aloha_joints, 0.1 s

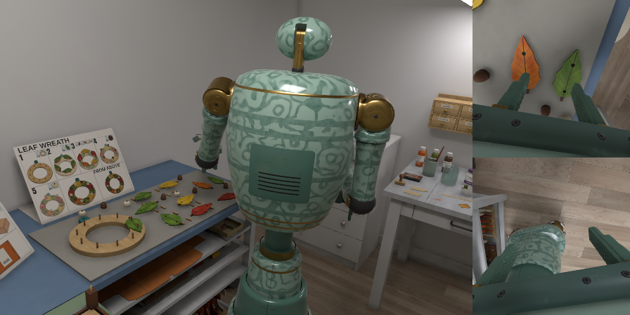R joints 5 3 -12 95 43 -118 52, 362 -196 789, 0 0 -100, 0 -100 0, 110. L joints 24 15 12 83 60 -135 100, 445 403 880, -1 0 -100, 90 -44 -1, 65. Torso joints 428. Base. Camera -1131 -106 1530, 92 22 -33, 25 -97 6
[0.416, 0.259, 0.213, 1.444, 1.046, -2.365, 1.747, 0.59, 0.086, 0.061, -0.207, 1.658, 0.757, -2.057, 0.905, 1.00, 0.428, 0.000, 0.000, 0.000]

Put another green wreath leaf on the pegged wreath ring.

[0.473, 0.246, 0.124, 1.314, 0.949, -2.193, 1.719, 0.59, 0.085, 0.060, -0.206, 1.660, 0.757, -2.057, 0.905, 1.00, 0.428, 0.000, 0.000, 0.000]
